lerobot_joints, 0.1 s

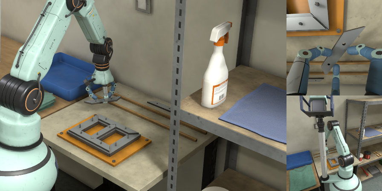R joints -34 30 110 -10 35 -39, 368 258 78, 0 -3 -100, 15 99 -2, 43, tips 0 -14 138, 29 24 136, -30 24 136. Torso joints 273. Base. Camera -284 -1432 1059, 39 79 -47, 90 -44 1
{"j1.pos": -34.3, "j2.pos": 29.7, "j3.pos": 110.2, "j4.pos": -10.2, "j5.pos": 34.6, "j6.pos": -38.8, "grip.pos": 30, "thumb_x.pos": 0.0, "thumb_y.pos": -13.9, "thumb_z.pos": 137.6, "index_x.pos": 29.0, "index_y.pos": 23.5, "index_z.pos": 135.8, "middle_x.pos": -29.6, "middle_y.pos": 23.5, "middle_z.pos": 135.6, "t1.pos": 272.6, "forward.pos": 0.0, "left.pos": 0.0, "turn_left.pos": 0.0}

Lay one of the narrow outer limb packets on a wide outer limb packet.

{"j1.pos": -34.2, "j2.pos": 24.2, "j3.pos": 122.1, "j4.pos": -14.0, "j5.pos": 29.0, "j6.pos": -49.0, "grip.pos": 20, "thumb_x.pos": 0.0, "thumb_y.pos": -0.8, "thumb_z.pos": 129.1, "index_x.pos": 28.8, "index_y.pos": 15.4, "index_z.pos": 134.9, "middle_x.pos": -28.6, "middle_y.pos": 15.3, "middle_z.pos": 134.3, "t1.pos": 272.6, "forward.pos": 0.0, "left.pos": 0.0, "turn_left.pos": 0.0}
